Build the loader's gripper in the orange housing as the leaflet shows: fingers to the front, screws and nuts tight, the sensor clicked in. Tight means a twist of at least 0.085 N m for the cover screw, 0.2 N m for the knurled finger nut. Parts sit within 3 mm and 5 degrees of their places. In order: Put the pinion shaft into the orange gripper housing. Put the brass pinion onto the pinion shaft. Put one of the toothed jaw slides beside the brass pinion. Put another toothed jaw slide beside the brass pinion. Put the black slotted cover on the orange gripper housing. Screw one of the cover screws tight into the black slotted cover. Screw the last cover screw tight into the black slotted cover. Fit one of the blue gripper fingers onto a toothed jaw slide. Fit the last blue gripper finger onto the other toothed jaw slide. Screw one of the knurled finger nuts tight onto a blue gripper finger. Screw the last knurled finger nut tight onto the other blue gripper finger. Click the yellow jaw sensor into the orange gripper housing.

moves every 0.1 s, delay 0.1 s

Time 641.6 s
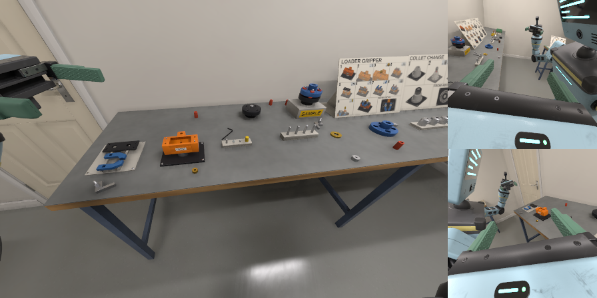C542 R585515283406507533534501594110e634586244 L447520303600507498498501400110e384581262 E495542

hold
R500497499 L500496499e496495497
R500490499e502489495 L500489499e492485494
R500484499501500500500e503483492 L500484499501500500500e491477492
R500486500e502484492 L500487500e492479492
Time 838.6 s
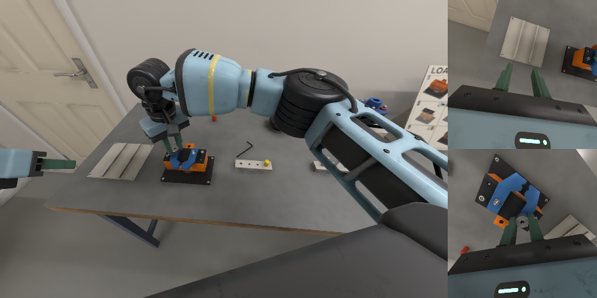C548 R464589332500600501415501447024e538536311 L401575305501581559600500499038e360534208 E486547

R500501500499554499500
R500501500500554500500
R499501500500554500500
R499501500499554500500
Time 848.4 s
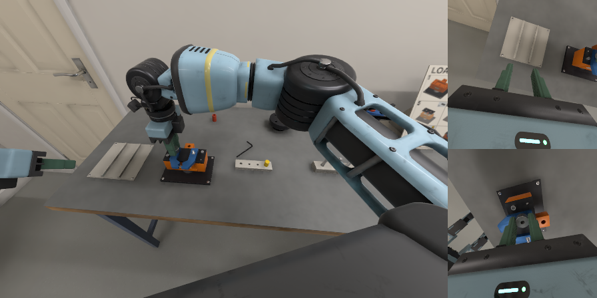C548 R463589332500600501523499597024e537532310 L401575305501581559600500499038e360534208 E486547

R500500500499552499500
R500500500500553500500
R500500500500553500500
R500500500499553500500
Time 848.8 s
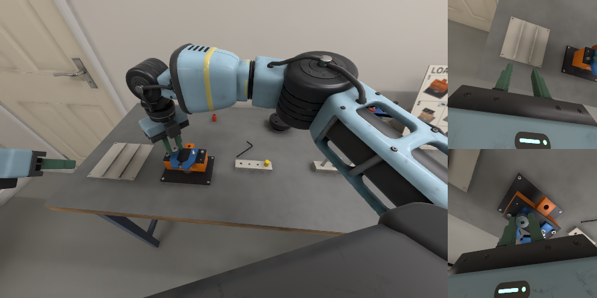C548 R463589332500600501585499553024e537531310 L401575305501581559600500499038e360534208 E486547

R500500500499552499500
R500500500500552499500
R500500500500553500500
R500500500500553500500
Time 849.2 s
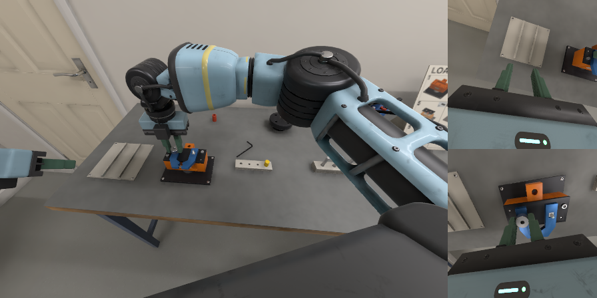C548 R463589332501600501599499488024e536529309 L401575305501581559600500499038e360534208 E486547

R500500500499553500500
R500501500499553500500
R500501500500552499500
R500501500500549499500
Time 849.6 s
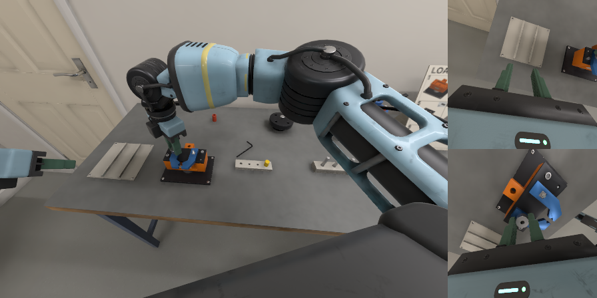C548 R463589332501600501555500416024e536527309 L401575305501581559600500499038e360534208 E486547

R500501500500531500500
hold
R500500500500502500500
hold
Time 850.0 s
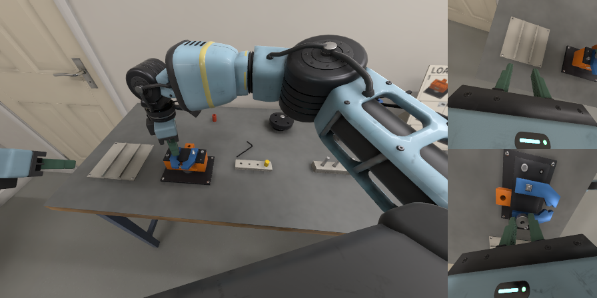C548 R463589332501600501530501405024e536526309 L401575305501581559600500499038e360534208 E486547

hold
R500500500500500500510
R500500500500500500507
hold
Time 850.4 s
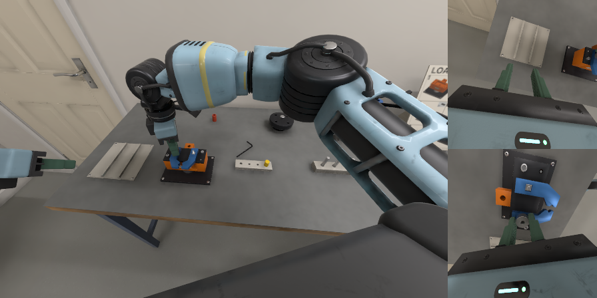C548 R463589332501600501529501404031e536526309 L401575305501581559600500499038e360534208 E486547

hold
R500500500500496500500
R500500500500478501500
R500500500500459501500e501502502
R500500500500449500500
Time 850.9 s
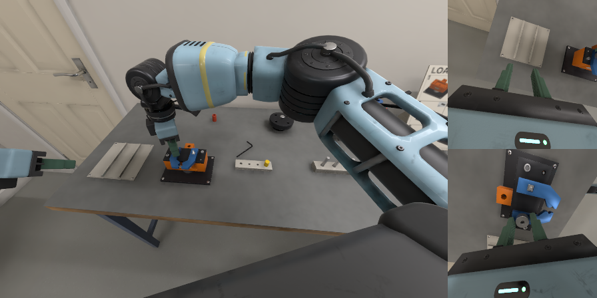C548 R463589332501600501541501409031e536527309 L401575305501581559600500499038e360534208 E486547

R500500500500447500500
R500501500500447501500
R500500500500448501500
R500500500501448501500
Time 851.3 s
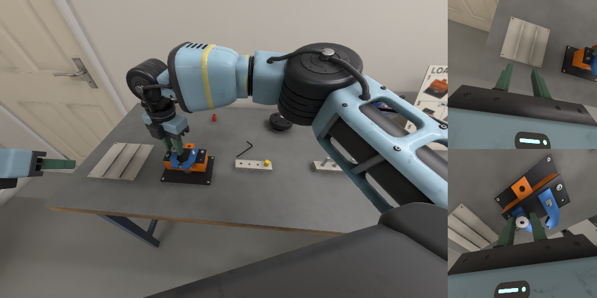C548 R463589332500600500596500472031e537529310 L401575305501581559600500499038e360534208 E486547

R500500500501447500500
R500500500500447500500
R499500500500447501500
R500500501500448501500
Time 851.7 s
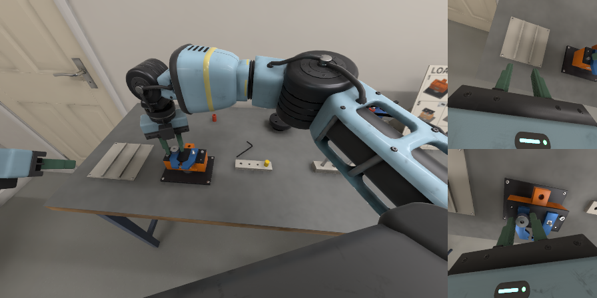C548 R463589332501600501592499539031e537531310 L401575305501581559600500499038e360534208 E486547

R500500500501448500500e500501500
R500500500501447500500
R500500500500450501500
R500500500500469501500
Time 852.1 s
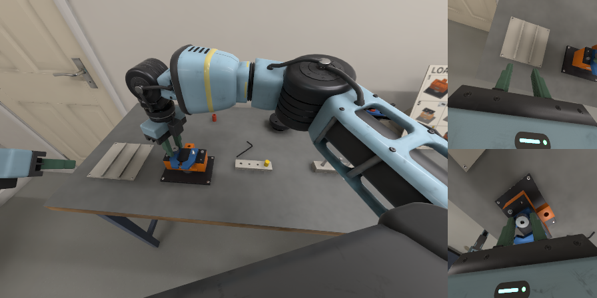C548 R463589332501600501538498592031e537532310 L401575305501581559600500499038e360534208 E486547

R500500500500489500500
R500500500
hold
R500500500500497500500
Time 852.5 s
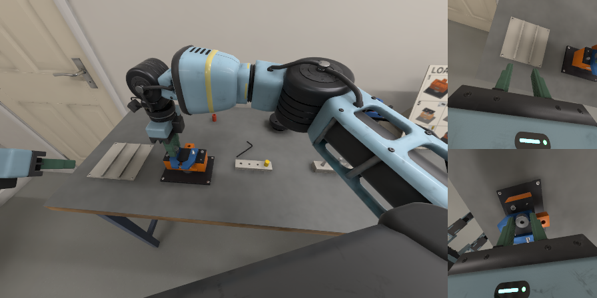C548 R463589332501600501511499599031e537533310 L401575305501581559600500499038e360534208 E486547

R500500500500479500500
R500500500500459500500
R500500500500449501500
R500500500500447501500
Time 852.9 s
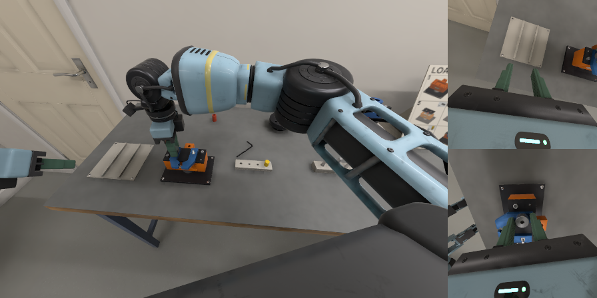C548 R463589332501600501471500596031e537534310 L401575305501581559600500499038e360534208 E486547

R500500500501447500500
R500500500501447500500
R500500500500448500500e499501500
R500501500500448500500
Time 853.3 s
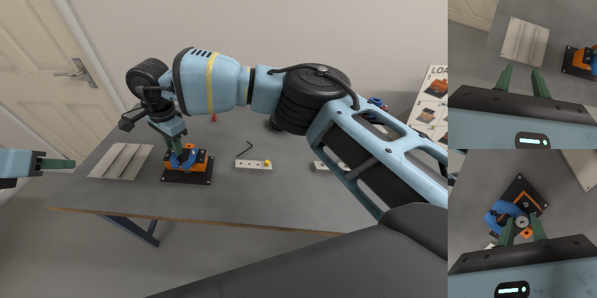C548 R463589332501600501412500548031e537535311 L401575305501581559600500499038e360534208 E486547

R500500500500447501500
R500500500500447501500
R500500500500447500500
R499500500501447500500
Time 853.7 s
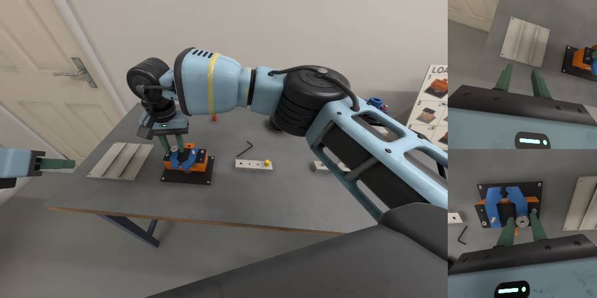C548 R464589332500600501402501482031e537536311 L401575305501581559600500499038e360534208 E486547

R500500500501447501500
R501500500500451500500
R500500500500469500500
hold
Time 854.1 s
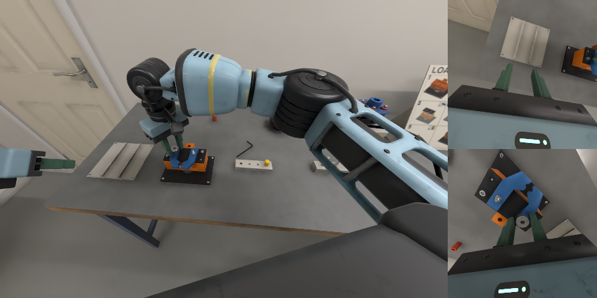C548 R463589332501600501446501416031e537537311 L401575305501581559600500499038e360534208 E486547

hold
hold
R501500500500500500469
hold
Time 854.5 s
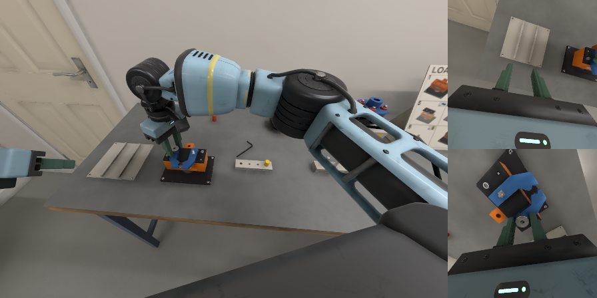C548 R463589332500600501450501414024e537537311 L401575305501581559600500499038e360534208 E486547

hold
hold
R500500500500504500500
R500500500500522500500e499496500
R500500500500541499500
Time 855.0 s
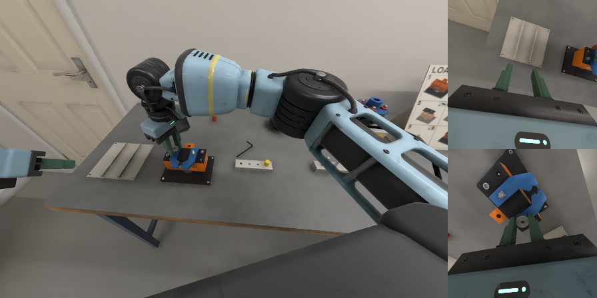C548 R463589332500600501448501415024e537537311 L401575305501581559600500499038e360534208 E486547

R500500500499550499500
R500500500499552500500
R500500500500553500500
R500500500500553500500
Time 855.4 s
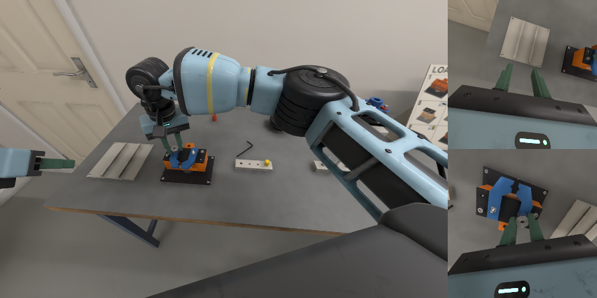C548 R464588332501600501403501475024e537535311 L401575305501581559600500499038e360534208 E486547

R500500500499553500500
R500500500499553500500
R500500500499553499500
R500500500500552499500
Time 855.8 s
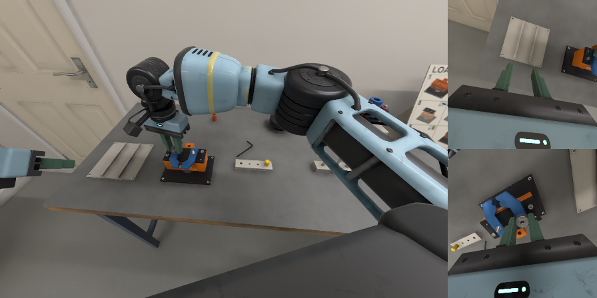C548 R464588332501600501414500551024e537535311 L401575305501581559600500499038e360534208 E486547

R500500500500552500500e501493499
R500500500499553500500
R499500500499553500500
R499500500500549499500
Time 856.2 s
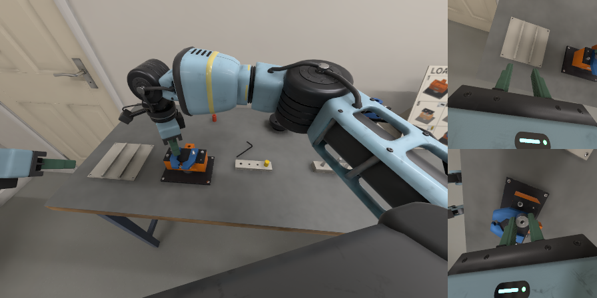C548 R463589332501600501474500597024e537534310 L401576306501581559600500499038e360534209 E486547

R500500500500531500500
R500500500500512500500
hold
hold
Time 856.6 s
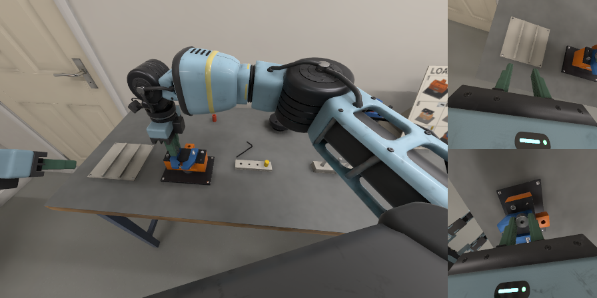C548 R463589332501600501511499599024e537533310 L401576306501581559600500499038e360534209 E486547

R500500500500521500500
R500500500500543500500
R500500500499552500500
R500500500499552500500
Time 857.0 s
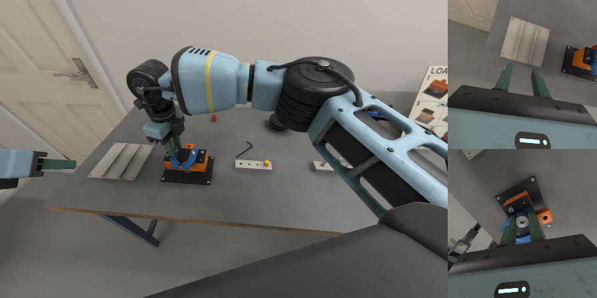C548 R463589332501600501549499587024e537532310 L401576306501581559600500499038e360534209 E486547

R500500500500553500500
R500500500500553500500
R500501500499553500500
R500501500499553499500
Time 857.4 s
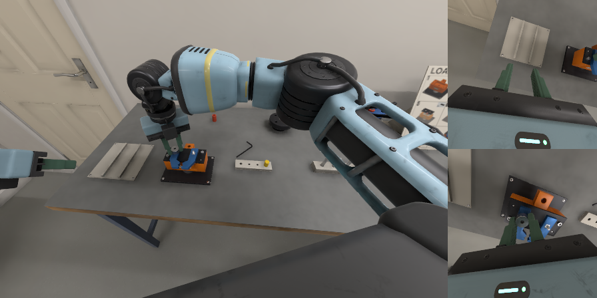C548 R463589332500600501596499527023e537531310 L401576306501581559600500499038e360534209 E486547

R500501500500552499500
R500501500500552499500e499493498
R500501500500553500500
R500501500500553500500
